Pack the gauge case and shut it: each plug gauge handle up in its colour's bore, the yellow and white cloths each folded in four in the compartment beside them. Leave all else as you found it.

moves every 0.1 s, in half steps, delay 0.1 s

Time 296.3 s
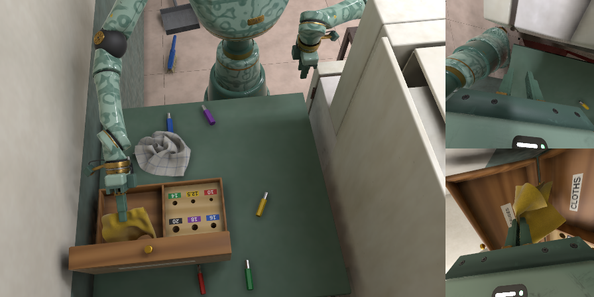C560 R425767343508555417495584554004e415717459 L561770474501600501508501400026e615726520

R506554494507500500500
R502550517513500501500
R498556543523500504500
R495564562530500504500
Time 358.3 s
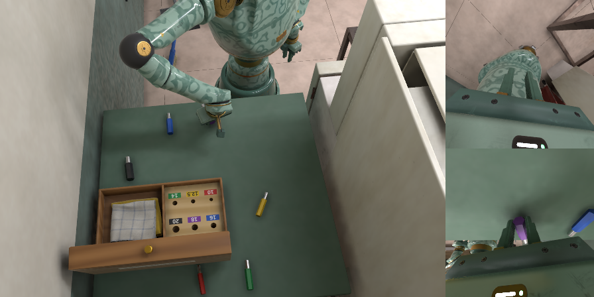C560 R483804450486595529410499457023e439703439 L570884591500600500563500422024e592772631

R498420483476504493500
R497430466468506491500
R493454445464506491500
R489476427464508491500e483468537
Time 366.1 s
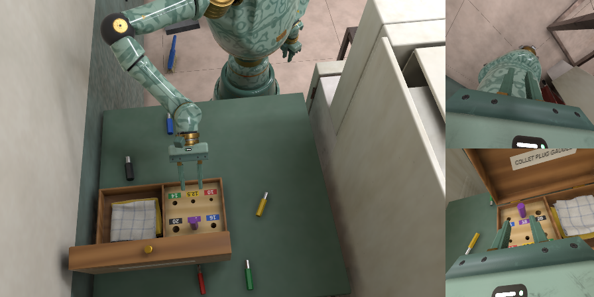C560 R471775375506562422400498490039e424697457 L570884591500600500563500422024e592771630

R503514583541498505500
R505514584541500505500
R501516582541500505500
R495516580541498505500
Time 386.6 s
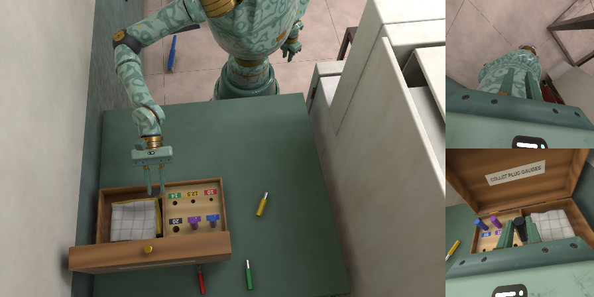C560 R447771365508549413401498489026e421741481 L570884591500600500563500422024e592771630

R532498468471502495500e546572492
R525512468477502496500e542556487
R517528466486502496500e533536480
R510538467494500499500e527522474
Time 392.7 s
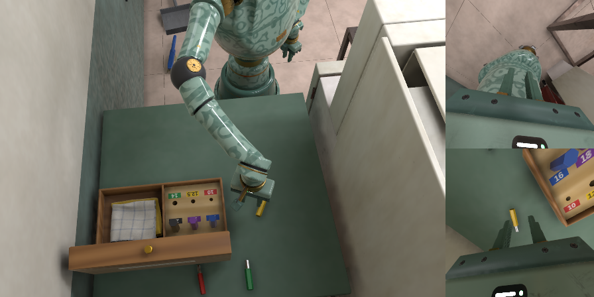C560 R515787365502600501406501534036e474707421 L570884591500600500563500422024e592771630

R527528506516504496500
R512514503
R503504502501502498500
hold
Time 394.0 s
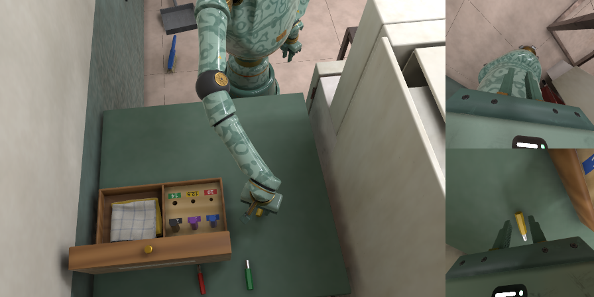C560 R520803364501600504407499538036e489718420 L570884591500600500563500422024e592771630

R500526500
R500514500
hold
hold
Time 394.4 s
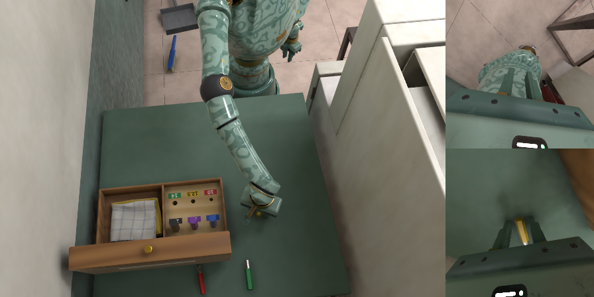C560 R520808363501600504408499538036e492722420 L570884591500600500563500422024e592771630

R499498502500500500464
hold
R500500500
hold
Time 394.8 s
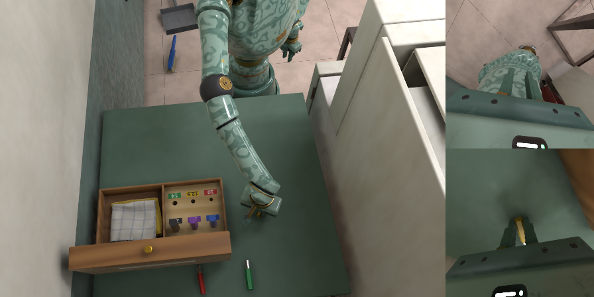C560 R520808364501600504407499538017e491722420 L570884591500600500563500422024e592771630

R502498501
R504492505500498500500
R507482511499496502500
R518476529500488500500
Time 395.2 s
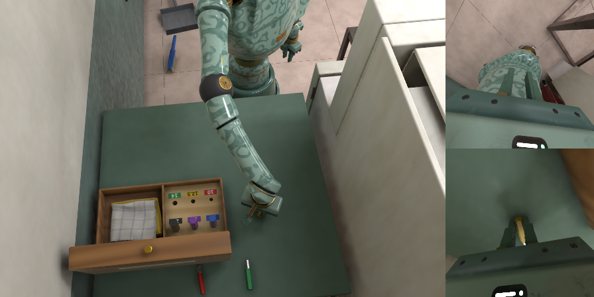C560 R521807364501600503407499537017e491722420 L570884591500600500563500422024e592771630

R531478546500480500500
R541486556500472500500
R545498558500468500500
R538512550500474500500
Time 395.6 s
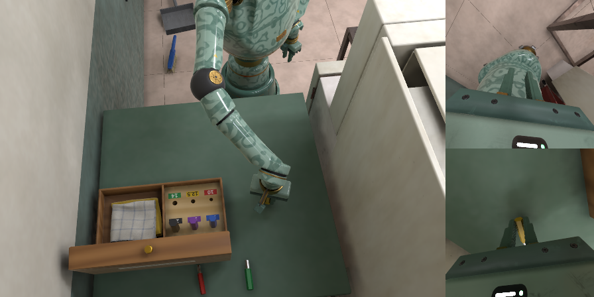C560 R529804374500600503402499521017e486716420 L570884591500600500563500422024e592771630

R527518537500484500500
R516518521
R507512508501498498514
R501506503
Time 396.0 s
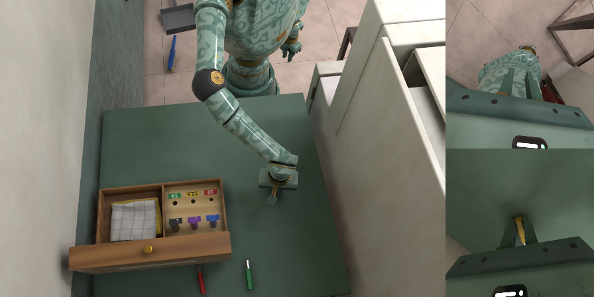C560 R534808381499600503401499511017e487716420 L570884591500600500563500422024e592771630

Re505494499
hold
R500498500502500501500
R499498502513500501500
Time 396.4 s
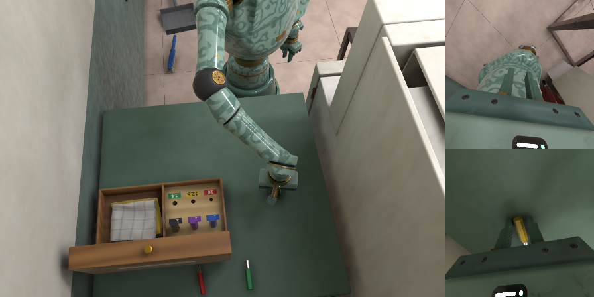C560 R534808381500600503401500510031e487716420 L570884591500600500563500422024e592771630

R500494500526500499500
R502494501533500496500
R502496501531500495500
R501498503518500497500
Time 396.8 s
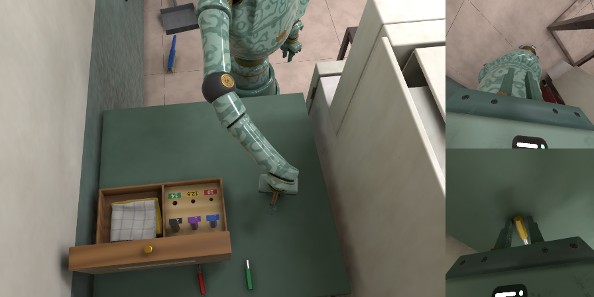C560 R534807381502598522401499511031e493720420 L570884591500600500563500422024e592771630

R501500503507500500500
hold
hold
R501500498498496499500
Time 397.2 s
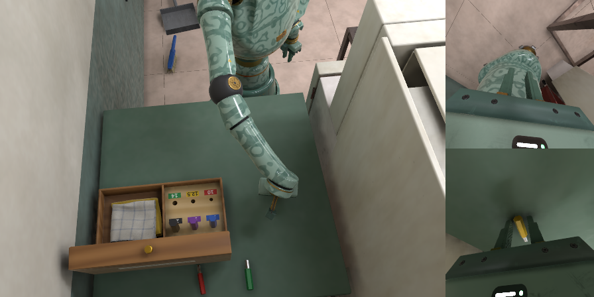C560 R534807381502596528401500511031e498723421 L570884591500600500563500422024e592771630

R499502497498494499469
hold
R500500500500498500500
hold
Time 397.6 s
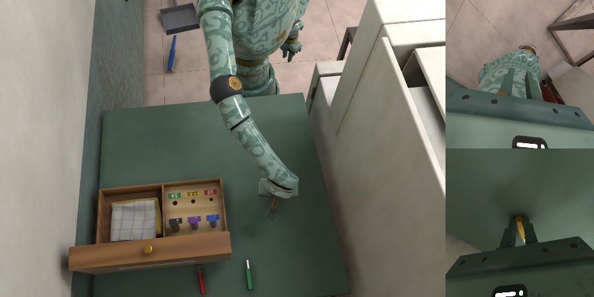C560 R534808381502596527400500508017e498724421 L570884591500600500563500422024e592771630

R500498500
R500490500
R498476499497500501500
R499450497490500501500
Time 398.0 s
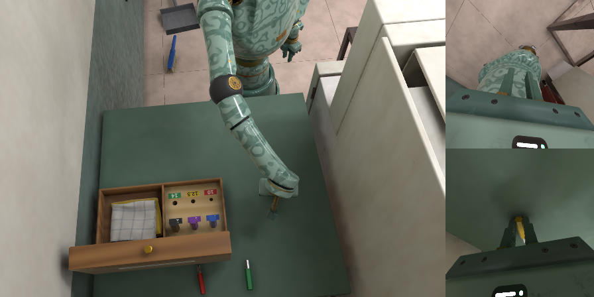C560 R534806380502596527400500507017e498723421 L570884591500600500563500422024e592771630

R498424496486500501500
R496404495478500501500
R495394493470500504500
R491398492466502503500
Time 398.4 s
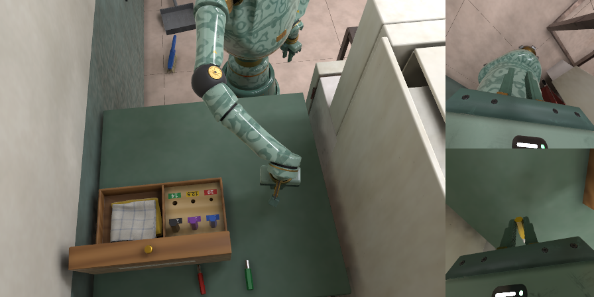C560 R534789379501599513400500507017e487712419 L570884591500600500563500422024e592771630

R482412492466502503500
R463442492466500503500
R447468492463500504500
R437484494463502504500
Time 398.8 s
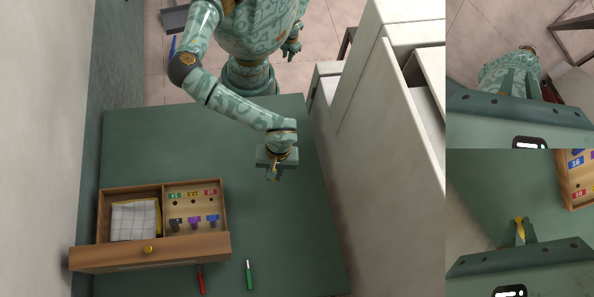C560 R528773378499599486400500508017e472703422 L570884591500600500563500422024e592771630

R433490496463502504500
R433492496461500503500
R433492496461500503500
R430492497461500503500
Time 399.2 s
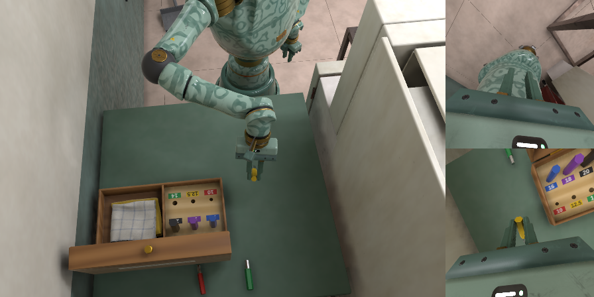C560 R514771377496591459400500508017e454706428 L570884591500600500563500422024e592771630

R430492497461500503500
R433490496461502503500
R433488496461502503500
R432488498461502503500
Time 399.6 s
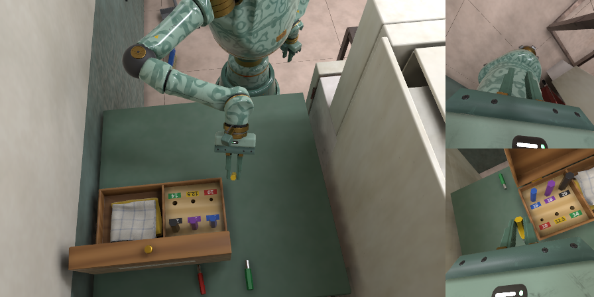C560 R499769377494575434400500509017e439712438 L570884591500600500563500422024e592771630

R431488499461500503500e450524559
R433488500460500505500e451522562
R434486499460502505500e456520560
R434486499461502503500e461516560
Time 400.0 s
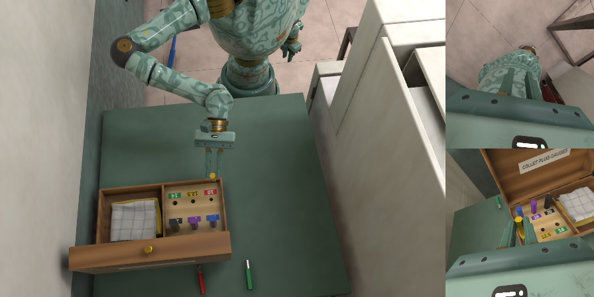C560 R485766377492553416400499509017e428717451 L570884591500600500563500422024e592771630

R437490501464500502500
R449502501470500504500e480500535
R463518497477500503500e495486504
R481536493487500502500e513480473
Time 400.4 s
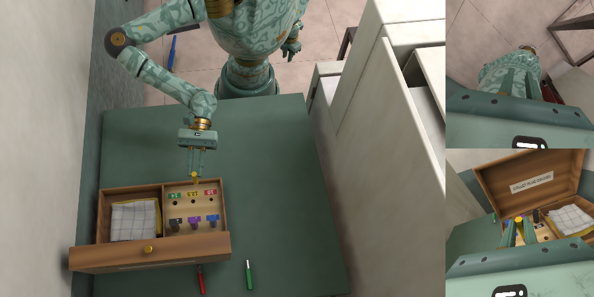C560 R472766377491532406400500510017e421719462 L570884591500600500563500422024e592771630

R494550490e526484455
R499554490498500499500e533486447
R501550491e534488448
R500538496e529494461
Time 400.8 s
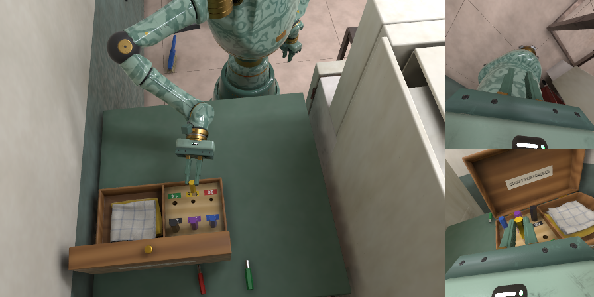C560 R470777375491527404400500510017e426715454 L570884591500600500563500422024e592771630

R502524497e518496476
hold
hold
hold
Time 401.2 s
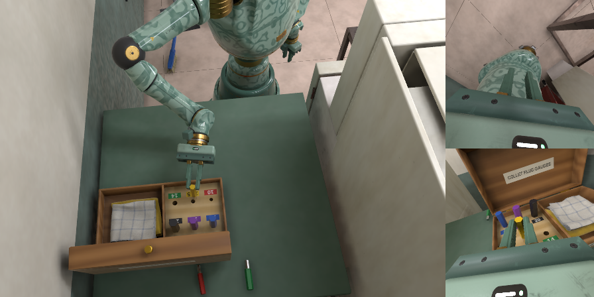C560 R470781374491528404400500510017e430714448 L570884591500600500562500422024e592771630

R500500500
R497502498
R494504494502500501500
R495506493
R495506493502500501500
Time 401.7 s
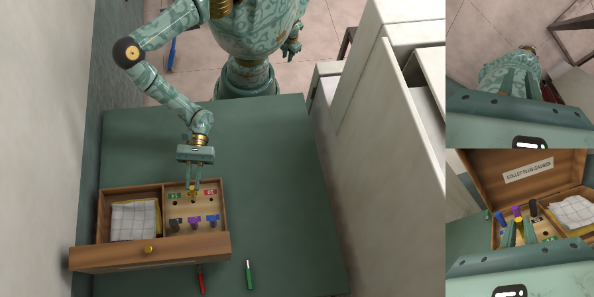C560 R470782373490528405400499510017e430714447 L570884591500600500563500422024e592771630

R496506495
R497504498e505494491
R500506500e509492489
R502508501e509496489
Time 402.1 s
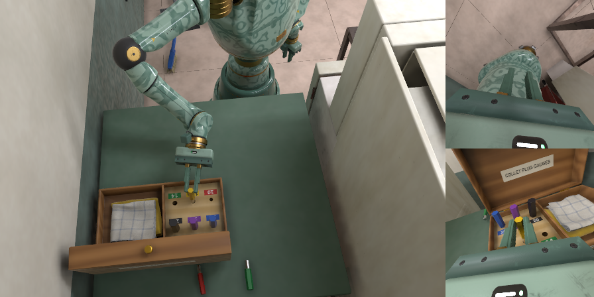C560 R469783372490529405400499510017e431714446 L570884591500600500563500422024e592771630

R500508500e508498491
R500508500e508498491
R500508500e508498491
R500508500e508498491
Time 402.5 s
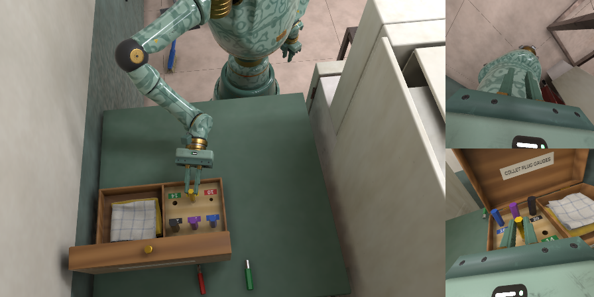C560 R469785372490529405400499510017e433713444 L570884591500600500563500422024e592771630

R501510503e508498491
R501510503e508500491
R500510500e507500492
R500508500e507500492
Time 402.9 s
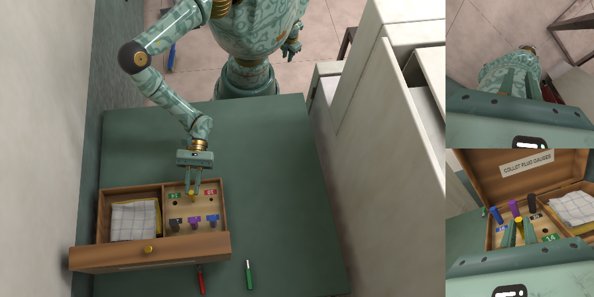C560 R469787372490529405400499510017e435713442 L570884591500600500563500422024e592771630

R502506501e506500494
Re504500498
hold
R500502500503500499500
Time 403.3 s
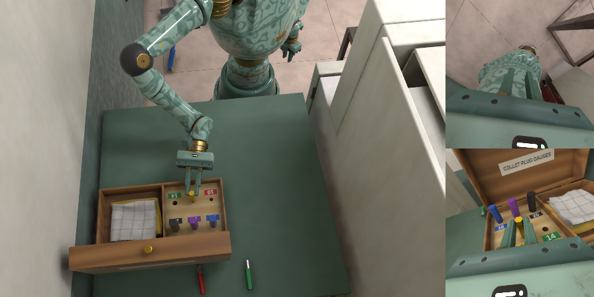C560 R469788372490528405401498510017e437714441 L570884591500600500563500422024e592771630

hold
hold
R500500500500500500500
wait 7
R500500500500500500513
hold
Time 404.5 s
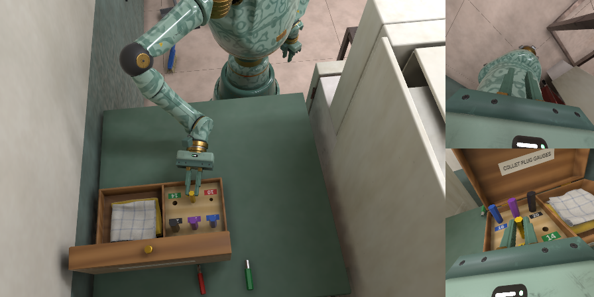C560 R469788372490529405401499510017e437714441 L570884591500600500563500422024e592771630

hold
hold
R499498502
R500492504
R501482510
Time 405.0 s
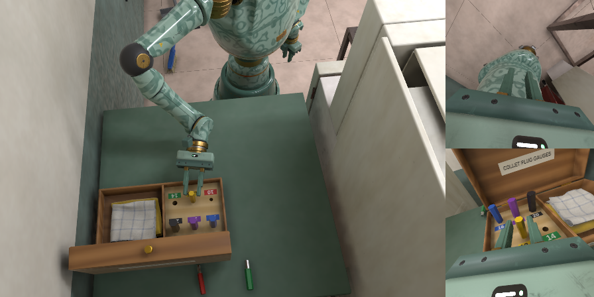C560 R469788372490529405401499510030e437714441 L570884591500600500563500422024e592771630

R501464519
R500446523501498498515e465476537 Le500500500
R495432513498498499500e460472546
R489426496497496501500
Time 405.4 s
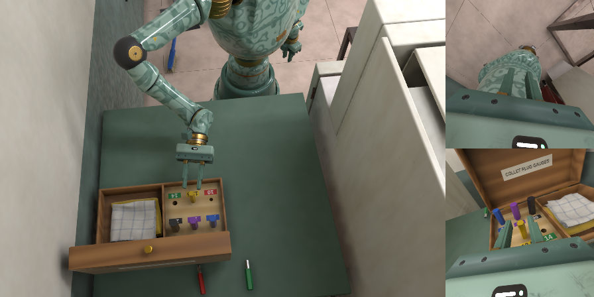C560 R469781376491529405400499510045e431711446 L570884591500600500563500422024e592771630

R480430463496494500500
R471438437492492498500
R467442421491492499500
R464442415491490499500
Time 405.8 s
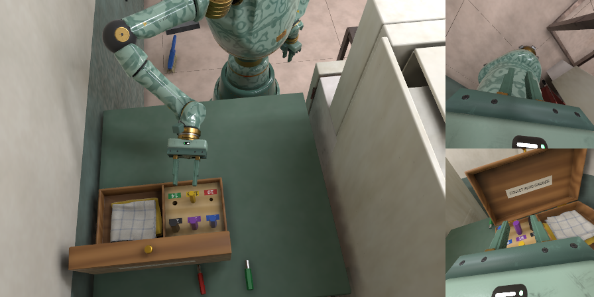C560 R465766369494526404400500506045e425705455 L570884591500600500563500422024e592771630

R462442414491490499500
R464442415491490499500
R466444416492490498500
R464446415492490498500
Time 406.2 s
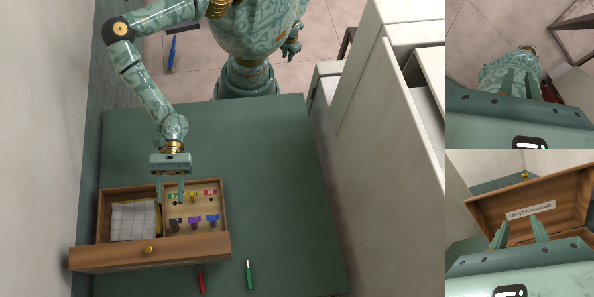C560 R457754350502520402400500498045e425703455 L570884591500600500563500422024e592771630

R467448417491492499500
R474454418491492499500
R483468421494494499500
R493486429
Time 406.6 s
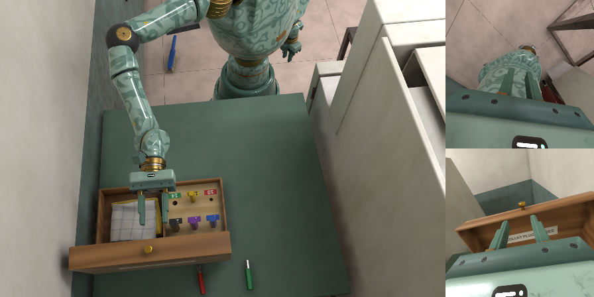C560 R450743332508514401400500491045e429706449 L570884591500600500563500422024e592771630

R502496441498498499500
R505502455
R504504470
R502504485
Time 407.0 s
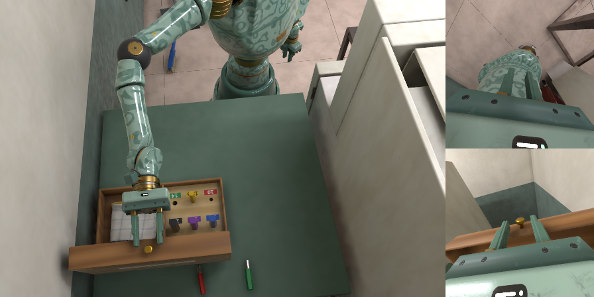C560 R449741319510513401401500490045e437710441 L570884591500600500563500422024e592771630

R501500494
hold
hold
R500500500500500500460
